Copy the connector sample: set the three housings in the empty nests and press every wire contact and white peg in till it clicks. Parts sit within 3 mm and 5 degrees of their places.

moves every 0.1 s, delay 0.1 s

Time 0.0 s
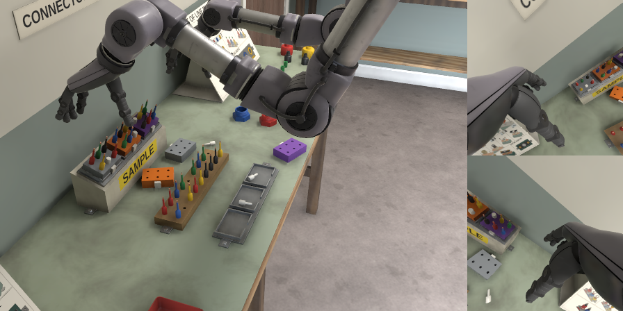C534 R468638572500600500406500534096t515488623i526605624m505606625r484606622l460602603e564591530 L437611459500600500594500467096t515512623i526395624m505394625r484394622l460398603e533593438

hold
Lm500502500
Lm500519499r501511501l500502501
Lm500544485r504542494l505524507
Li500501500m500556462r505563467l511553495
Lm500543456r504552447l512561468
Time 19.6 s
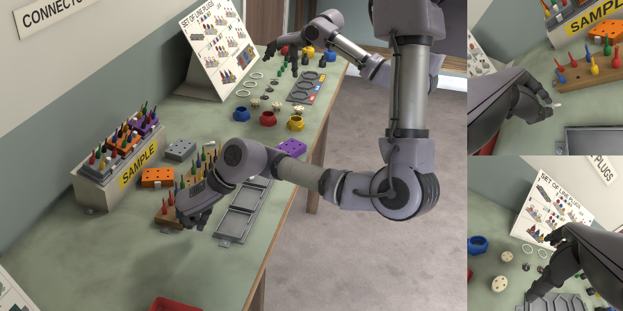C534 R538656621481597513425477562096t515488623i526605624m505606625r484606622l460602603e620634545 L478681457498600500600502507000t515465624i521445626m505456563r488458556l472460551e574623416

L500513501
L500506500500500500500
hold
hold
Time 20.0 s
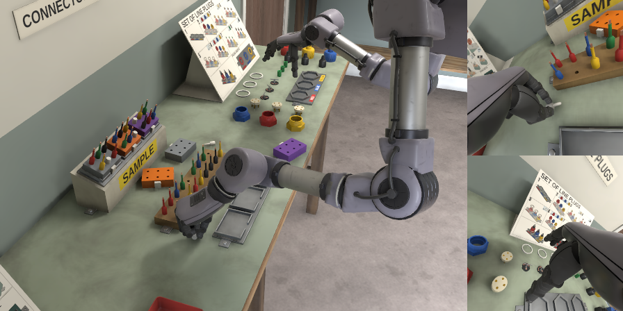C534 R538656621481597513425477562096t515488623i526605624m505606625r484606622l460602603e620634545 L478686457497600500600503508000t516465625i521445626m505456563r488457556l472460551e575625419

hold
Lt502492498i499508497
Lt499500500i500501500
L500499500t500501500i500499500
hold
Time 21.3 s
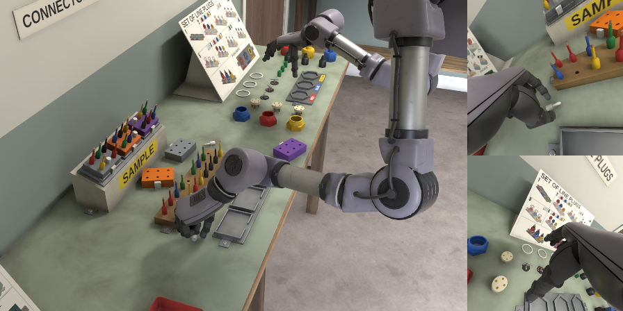C534 R538656621481597513425477562096t515488623i526605624m505606625r484606622l460602603e620634545 L478686457497600500600503508012t515473625i522435626m505457570r489460562l473462557e575625419

hold
Lm500500502r500500501l500500501
Lm500500501r500500501
hold
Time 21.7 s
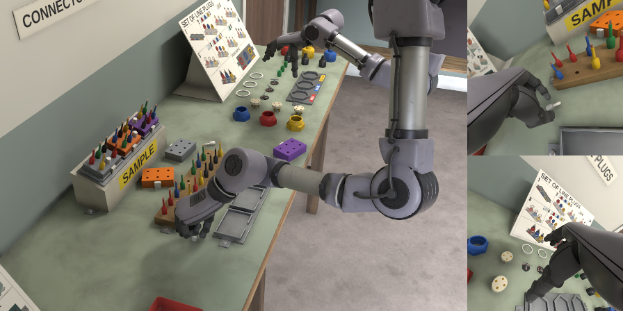C534 R538656621481597513425477562096t515488623i526605624m505606625r484606622l460602603e620634545 L478686457497600500600503508012t515472624i522434626m505457574r489460565l473462559e575625419

hold
L500494500
L500487500
L500482500
L500482500
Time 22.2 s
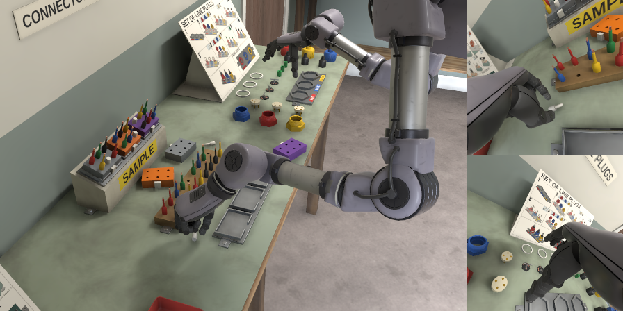C534 R538656621481597513425477562096t515488623i526605624m505606625r484606622l460602603e620634545 L478683457497600500600503508012t515472624i522435626m505457574r489460566l473462559e574624418

L500488500
L500495500
hold
hold
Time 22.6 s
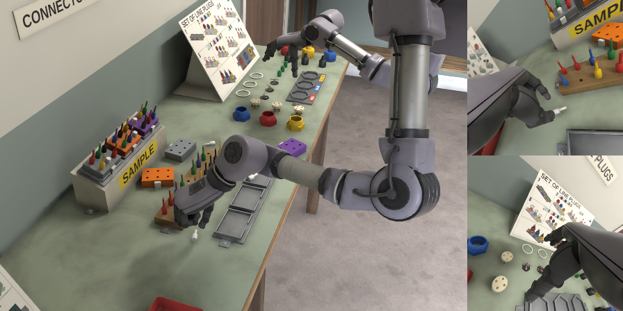C534 R538656621481597513425477562096t515488623i526605624m505606625r484606622l460602603e620634545 L478679457497600500600503508012t515472624i522435626m505457574r489460566l473462559e573622415

B499499500
B495494500
B486484499
B475472499
B466462499
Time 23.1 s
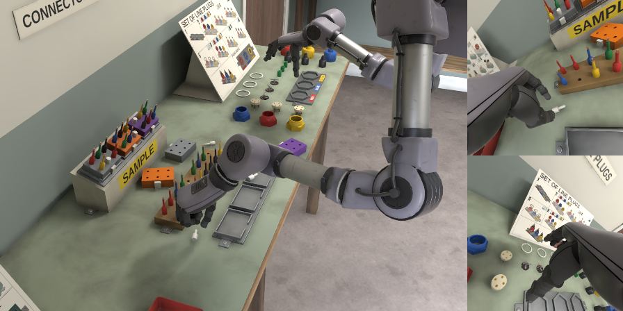C534 R540655622481597513425477562096t515488623i526605624m505606625r484606622l460602603e623634545 L480678457497600500600503508012t515472624i522434626m505457574r489460566l473462559e577622416

B461456499
B459454498
B461456498
B465461499
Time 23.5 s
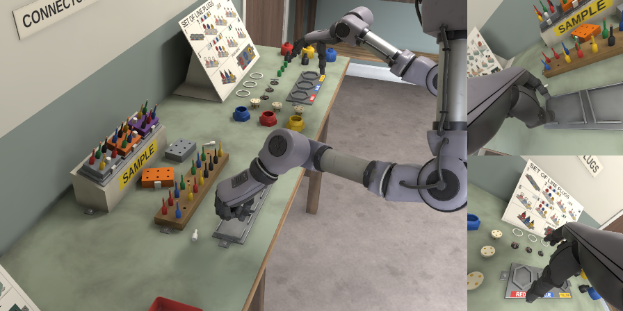C534 R564656628481597513425477563096t515488623i526605624m505606625r484606622l460602603e645634551 L503679464497600500600503508012t515472624i522435626m505457574r489460566l473462559e598622422

B474471499
B484482499
hold
hold
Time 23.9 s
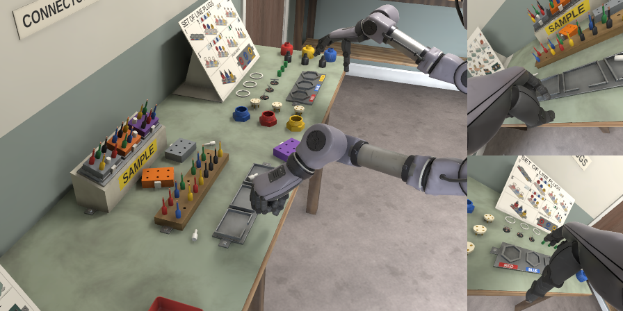C534 R582656633481597513426477563096t515488623i526605624m505606625r484606622l460602603e662634555 L521679469497600500600503507012t515472624i522435626m505457574r489460566l473462559e615622426

hold
hold
hold
hold
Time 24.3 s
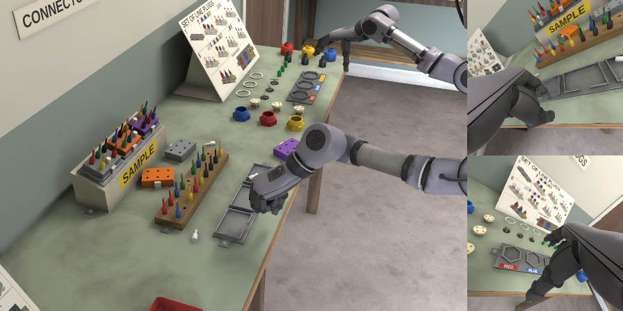C534 R581656633481597513426477563096t515488623i526605624m505606625r484606622l460602603e662634555 L520679468497600500600503507012t515472624i522435626m505457574r489460566l473462559e615622426

hold
L498497509500504499500
L496494521499508498500
L492495537499514498500
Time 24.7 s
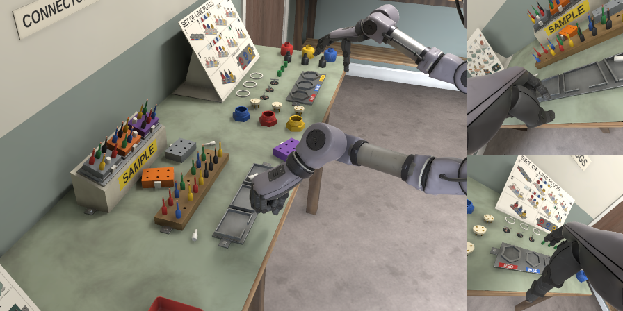C534 R581656633481597513426477563096t515488623i526605624m505606625r484606622l460602603e662634555 L520678469498600500600502506012t515472624i522435626m505457574r489460566l473462559e615623427

L490498550500519498500
L491500558500522498500
L491499562501523499500
L492498562501523501500
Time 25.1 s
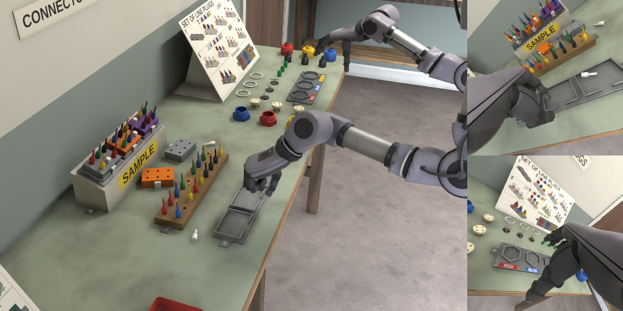C534 R581656633481597513426477563096t515488623i526605624m505606625r484606622l460602603e662634555 L517677488501600500598499482012t515472624i522435626m505457574r489460566l473462559e611630443

L493499555501520502500
L495503541502515502500
L497508525502510502500
L499507510
